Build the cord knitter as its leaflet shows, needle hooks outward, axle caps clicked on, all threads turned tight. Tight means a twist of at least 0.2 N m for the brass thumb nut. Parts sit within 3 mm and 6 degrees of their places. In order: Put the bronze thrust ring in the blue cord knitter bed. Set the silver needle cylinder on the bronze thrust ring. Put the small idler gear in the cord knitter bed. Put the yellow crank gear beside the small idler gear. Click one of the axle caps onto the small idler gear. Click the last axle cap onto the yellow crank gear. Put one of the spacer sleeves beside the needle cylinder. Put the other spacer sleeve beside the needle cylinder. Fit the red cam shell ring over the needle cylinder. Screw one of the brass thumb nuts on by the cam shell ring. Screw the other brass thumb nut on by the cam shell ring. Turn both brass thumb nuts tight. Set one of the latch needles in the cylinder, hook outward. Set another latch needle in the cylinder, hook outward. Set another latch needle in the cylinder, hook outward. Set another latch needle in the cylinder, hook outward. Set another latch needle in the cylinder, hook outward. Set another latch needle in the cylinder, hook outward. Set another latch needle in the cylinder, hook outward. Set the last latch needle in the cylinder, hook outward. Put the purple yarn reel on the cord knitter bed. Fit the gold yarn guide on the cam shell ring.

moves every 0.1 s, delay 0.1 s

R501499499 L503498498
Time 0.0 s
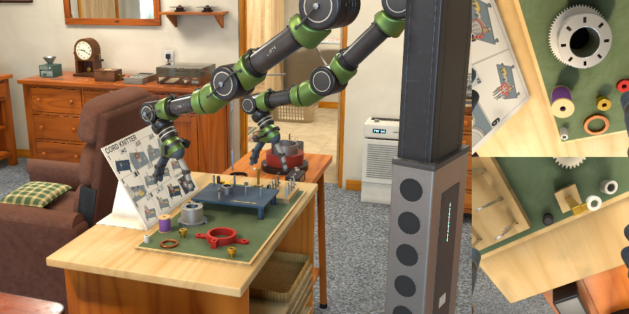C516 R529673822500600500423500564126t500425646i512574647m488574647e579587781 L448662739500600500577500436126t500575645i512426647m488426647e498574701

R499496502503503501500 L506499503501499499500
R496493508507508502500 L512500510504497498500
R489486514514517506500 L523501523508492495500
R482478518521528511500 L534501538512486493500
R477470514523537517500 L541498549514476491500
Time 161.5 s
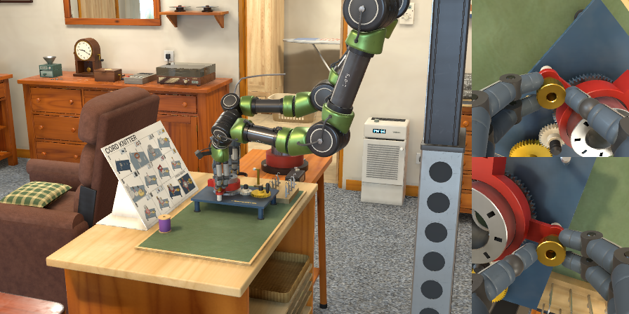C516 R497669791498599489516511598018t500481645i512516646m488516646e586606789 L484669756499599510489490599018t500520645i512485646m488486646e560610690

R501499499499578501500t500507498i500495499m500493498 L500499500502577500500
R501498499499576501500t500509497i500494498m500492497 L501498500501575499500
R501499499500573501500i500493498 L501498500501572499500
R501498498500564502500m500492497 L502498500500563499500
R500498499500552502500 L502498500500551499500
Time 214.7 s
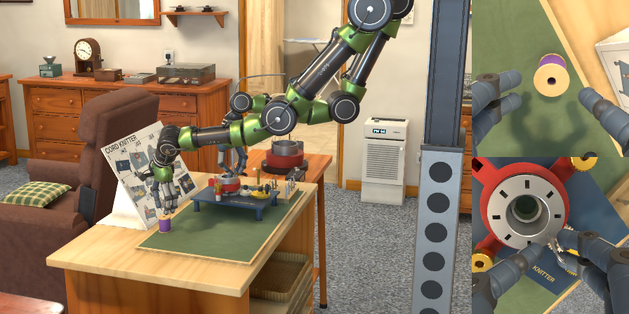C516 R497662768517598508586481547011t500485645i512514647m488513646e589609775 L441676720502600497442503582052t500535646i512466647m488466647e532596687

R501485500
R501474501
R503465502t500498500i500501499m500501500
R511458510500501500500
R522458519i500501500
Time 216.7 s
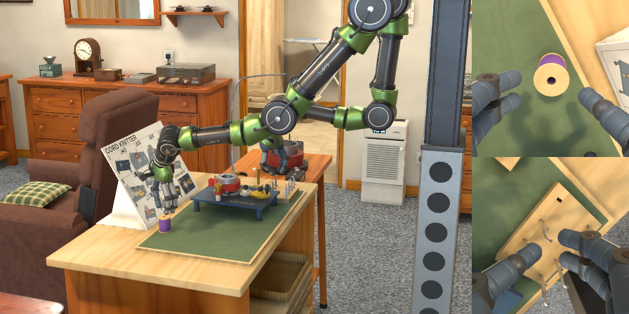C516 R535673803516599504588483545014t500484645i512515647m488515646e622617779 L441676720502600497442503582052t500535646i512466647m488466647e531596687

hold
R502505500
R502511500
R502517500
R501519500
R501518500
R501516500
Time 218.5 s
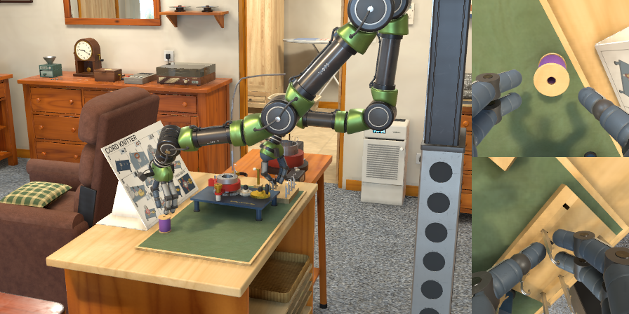C516 R535683803516599505588483545005t500488645i512510647m488510647e622617779 L441676720502600497442503582052t500535646i512466647m488466647e532596687

Rt500504500i500495500m500496500
Rt500504500i500497500
Rt500502499i500498499m500498499
Rt500504498i500495497m500497498
hold
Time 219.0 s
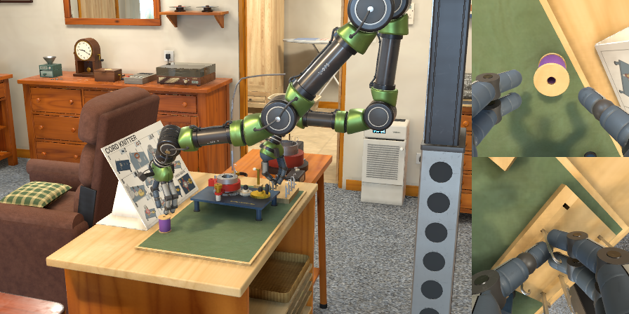C516 R535682803516599505588483545000t500492645i512506647m488504646e622617779 L441676720502600497442503582052t500535646i512466647m488466647e531596687

Rt500504498i500495498m500497499
hold
hold
R501496499
R501491499
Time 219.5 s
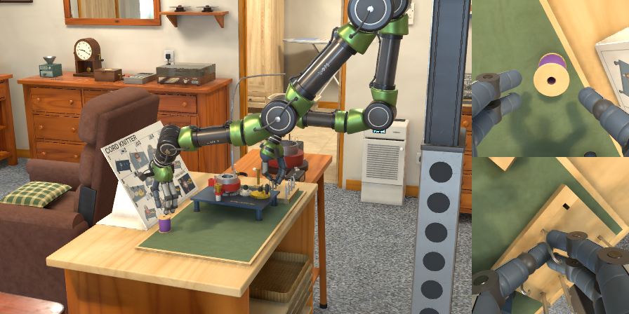C516 R535683803516599505588483545000t500493645i512505647m488503646e622617779 L441676720502600497442503582052t500535646i512466647m488466647e532596687

R501485500
R500480500500499500500
R498476498500491500500
R496474494500481500500
R491474489501462502500
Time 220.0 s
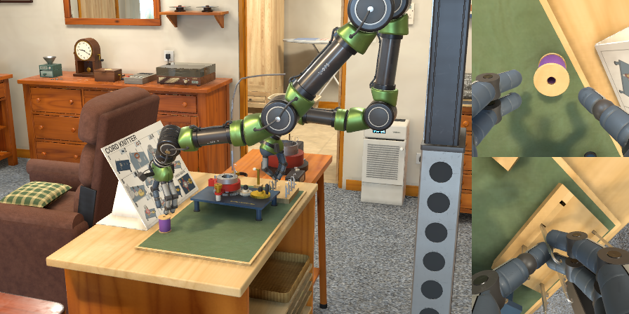C516 R535676803516599505586483548000t500493645i512505647m488503646e622616779 L441675720502600497442503582052t500535646i512466647m488466647e532596687

R487476485503446505500
R484477482506434509500
R484478481509429513500
R484479480512428516500
R484479481514428517500
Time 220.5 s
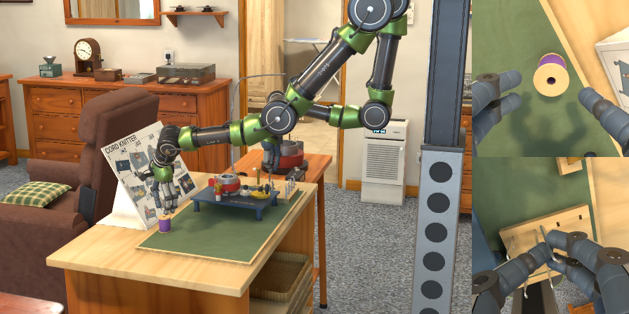C516 R529667798498598519533483593000t500493645i512505647m488503646e619616779 L441676720502600497442503582052t500535646i512466647m488466647e532596687

R484480481518428517500
R484480481521429517500
R484480481524430517500
R484480481527431516500
R483479481530432513500
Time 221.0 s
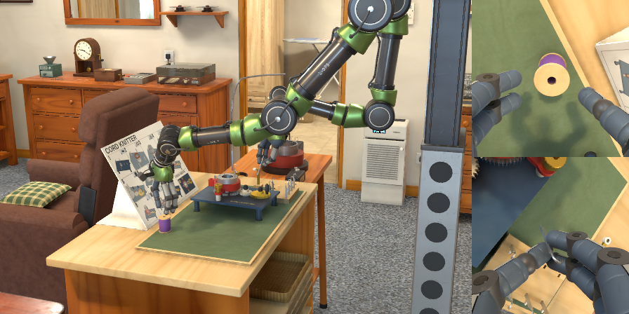C516 R521660791455587521452457576000t500493645i512505647m488503646e623617778 L441676720502600497442503582052t500535646i512466647m488466647e531596687

R483479481532433510500
R482478481534433506500
R481478482535433502500
R480478482535433498500
R480478482534433494500
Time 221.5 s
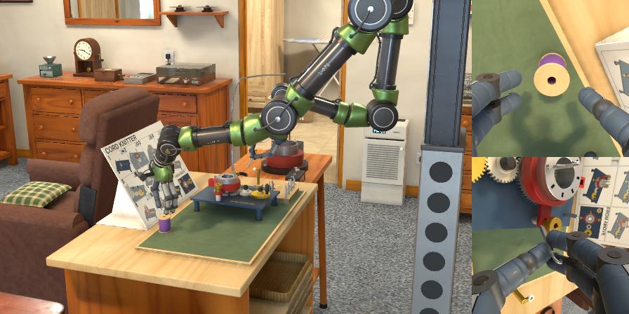C516 R513651784434575504425434491000t500493645i512505647m488503646e621616777 L441675720502600497442503582052t500535646i512466647m488466647e531596687

R480477482533433489500
R480477482531432485500
R479477483529432482500
R479477483526431480500
R479478483522430480500
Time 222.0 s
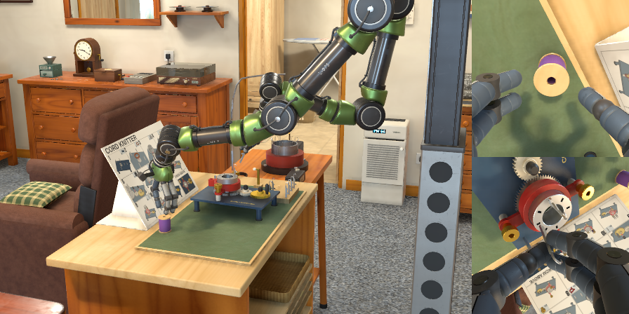C516 R506644777450585485457461419000t500493645i512505647m488503646e609615776 L441675720502600497442503582052t500535646i512466647m488466647e532596687

R479478483519429480500
R479478483515429480500
R479479482512428481500
R479487483510427483500
R480500483507429487500
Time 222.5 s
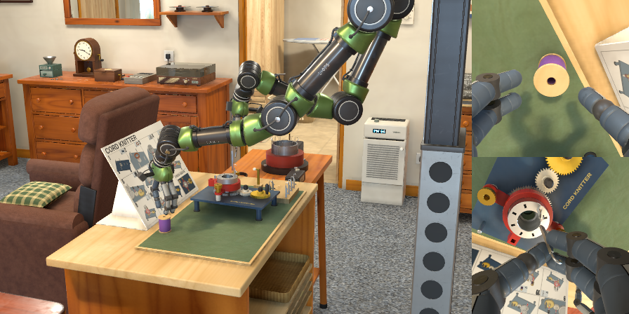C516 R497635769498598481546484413000t500493645i512505647m488503646e586607773 L441676720502600497442503582052t500535646i512466647m488466647e532596687

R484523487504442492500
R490543491502459497500
R496550495500477499500
R500545498
R502529500
